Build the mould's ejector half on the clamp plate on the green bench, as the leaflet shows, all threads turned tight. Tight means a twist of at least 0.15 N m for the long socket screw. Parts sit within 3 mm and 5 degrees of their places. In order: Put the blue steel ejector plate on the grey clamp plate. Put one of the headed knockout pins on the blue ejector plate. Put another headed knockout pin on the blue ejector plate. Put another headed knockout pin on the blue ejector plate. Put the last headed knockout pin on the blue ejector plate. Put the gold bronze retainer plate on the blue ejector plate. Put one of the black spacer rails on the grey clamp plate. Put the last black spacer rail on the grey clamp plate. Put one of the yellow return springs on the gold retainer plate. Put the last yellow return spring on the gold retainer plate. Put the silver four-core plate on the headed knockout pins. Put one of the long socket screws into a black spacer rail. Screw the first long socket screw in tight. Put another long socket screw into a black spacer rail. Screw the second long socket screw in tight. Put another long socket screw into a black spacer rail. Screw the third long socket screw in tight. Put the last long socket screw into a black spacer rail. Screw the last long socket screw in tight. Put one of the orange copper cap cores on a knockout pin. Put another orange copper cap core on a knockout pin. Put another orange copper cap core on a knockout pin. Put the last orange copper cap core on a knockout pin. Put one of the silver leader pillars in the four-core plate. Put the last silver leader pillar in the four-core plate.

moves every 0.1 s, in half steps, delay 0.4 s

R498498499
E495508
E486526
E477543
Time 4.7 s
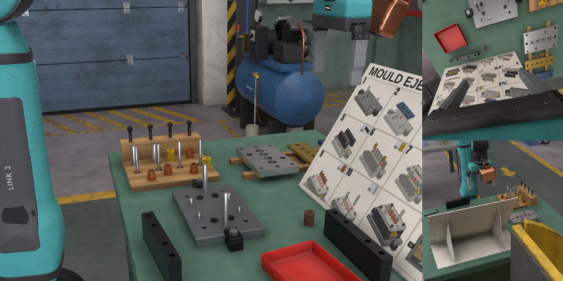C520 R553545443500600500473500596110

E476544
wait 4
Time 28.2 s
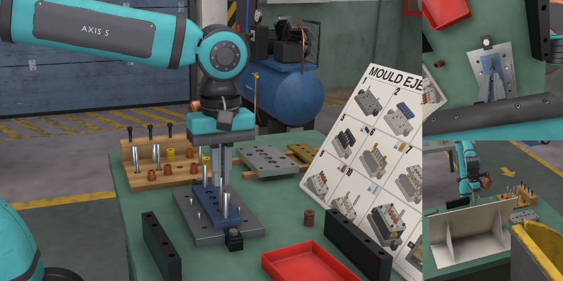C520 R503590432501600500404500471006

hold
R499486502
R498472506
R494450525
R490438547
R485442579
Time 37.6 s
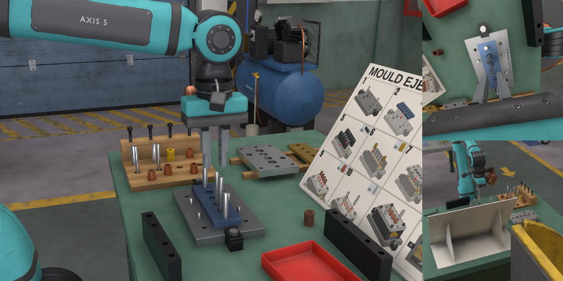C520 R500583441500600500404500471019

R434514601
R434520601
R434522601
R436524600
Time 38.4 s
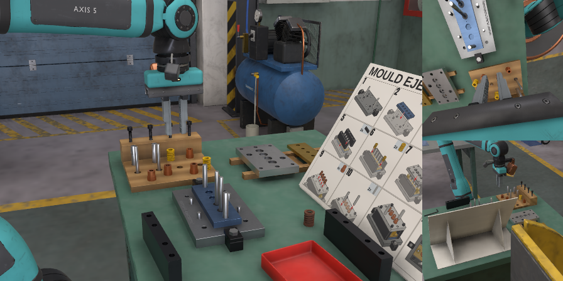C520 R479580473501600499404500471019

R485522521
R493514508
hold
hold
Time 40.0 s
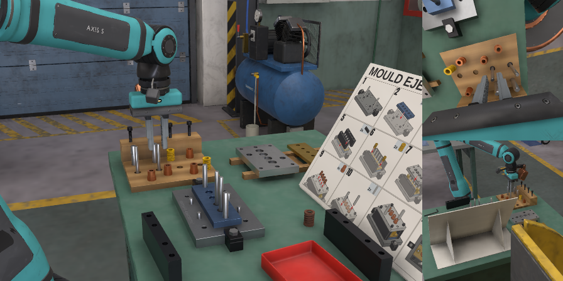C520 R468595490500600500404500471019

hold
hold
hold
hold
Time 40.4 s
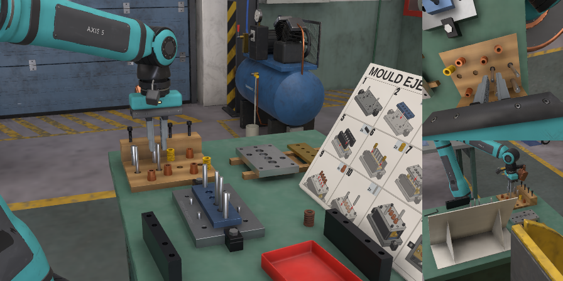C520 R468596490500600500404500471016

R498484499
R501468498
R505440489
R516420476
R532414451
R547422427
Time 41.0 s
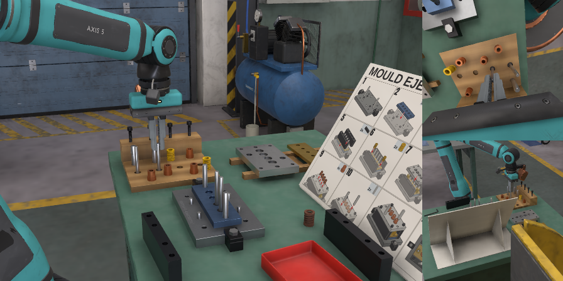C520 R468595490500600500404500471006

R560436407
R566450399
R569458396
R572464394
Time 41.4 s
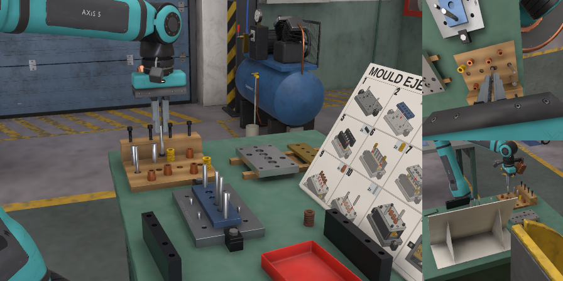C520 R472582485500600500404500471006

R572476394
R571490396
R564520407
R554548418
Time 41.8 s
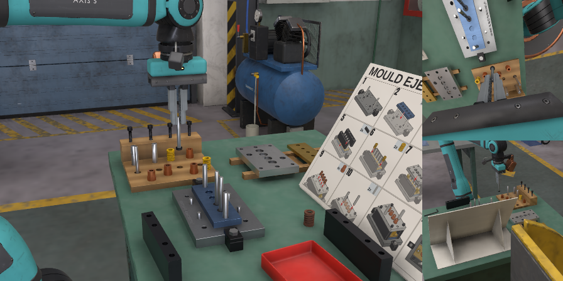C520 R482573470499600501404500471006

R536570442
R521574467
R508562486
R502544494
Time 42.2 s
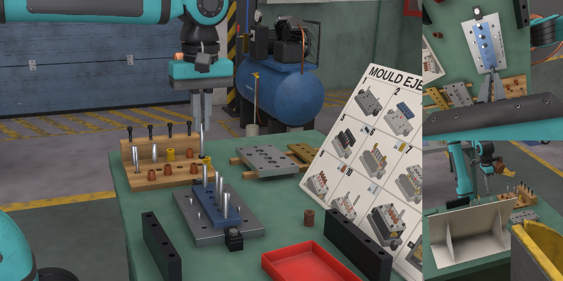C520 R495572450499600501404500471006

R499522498
hold
hold
hold
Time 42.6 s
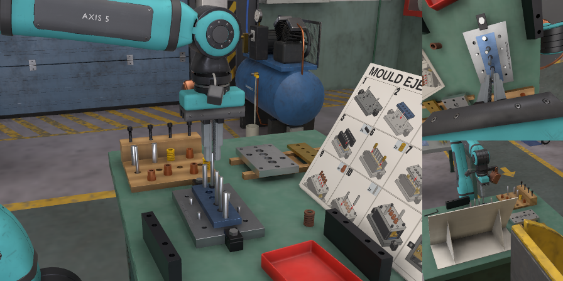C520 R499584444500600500404500471006

R500498500
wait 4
R498502499
R498506501
R498508501
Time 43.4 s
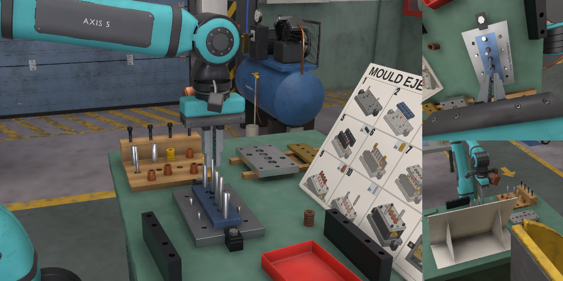C520 R499586444500600500404500471006

R498510499
R498512499
R498512499
R498512499
R500508500
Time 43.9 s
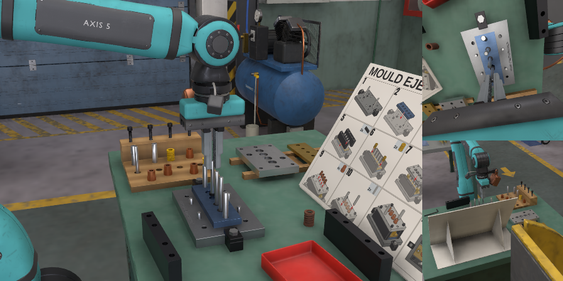C520 R499588444500600500404500471006

hold
hold
R498500499500500500513
R498498499
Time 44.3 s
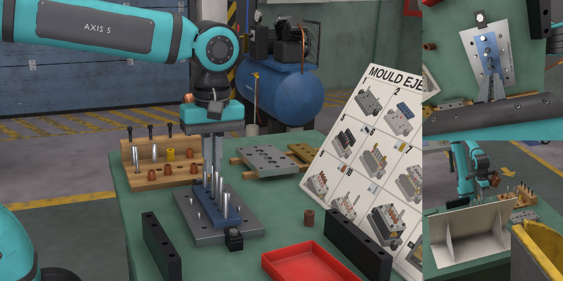C520 R499590444500600500404500471006

hold
hold
hold
hold
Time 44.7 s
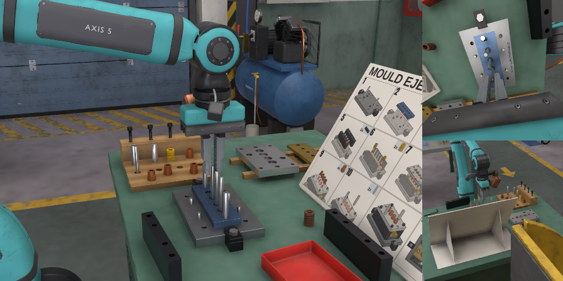C520 R499590444500600500404500471010

R498484501
R494468505
R480442517
R462428535
R439436557
R422456572
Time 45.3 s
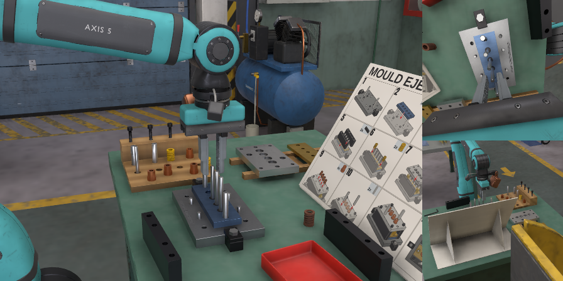C520 R499590444500600500404500471019

R413482580
R412500582
R413512582
R414518583
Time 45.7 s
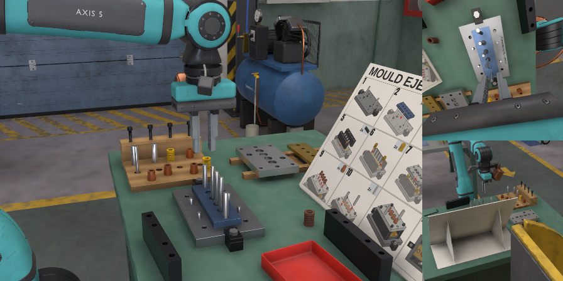C520 R494579450500600499404500471019

R415520581
R415522581
R417524580
R426528572
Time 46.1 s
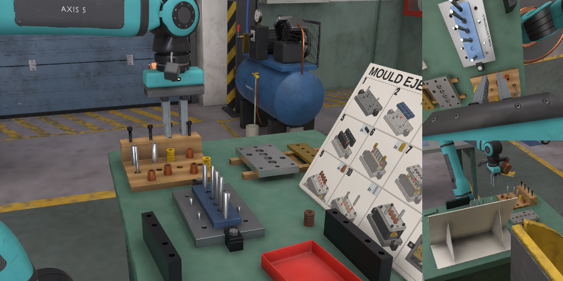C520 R479578464500600499404500471019

R440530559
R459530538
R477526520
R489516507
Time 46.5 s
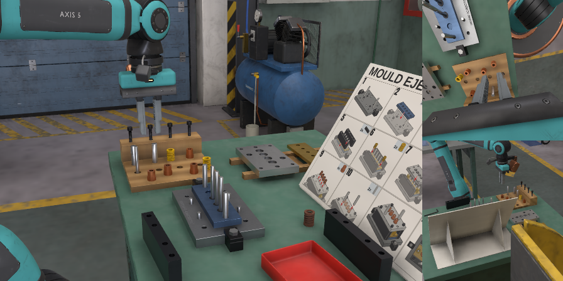C520 R464581478501600499404500471019

R495508503502500501500
hold
hold
hold
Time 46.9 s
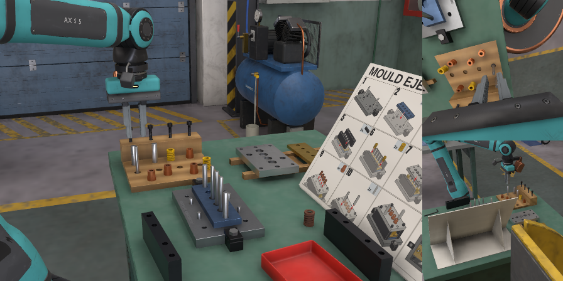C520 R457586486500600499404500471019

R498506499
R500518500
R499530502
R499538502
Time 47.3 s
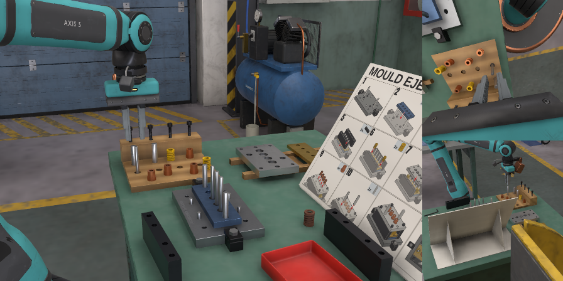C520 R456588486500600500404500471019

R498534499
R498524499
R498512499
hold
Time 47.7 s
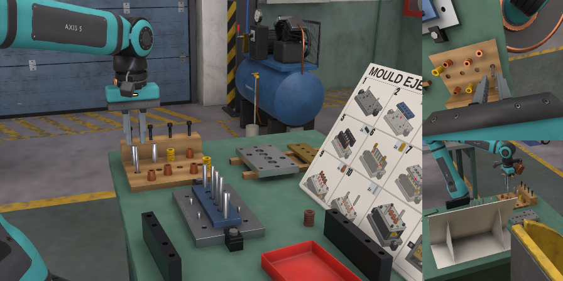C520 R456591486500600500404500471019

hold
R498498499500500500481
hold
hold
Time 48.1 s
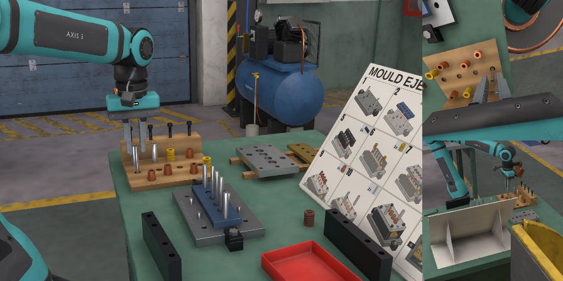C520 R456596486500600500404500471019

hold
hold
hold
R500486500
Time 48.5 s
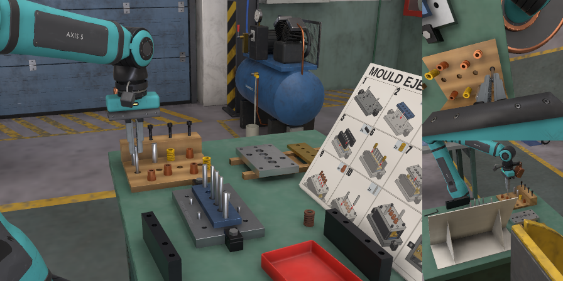C520 R456596486500600500404500471006

R500470500
R506446494
R517430484
R540424466
R561430445
R577442432
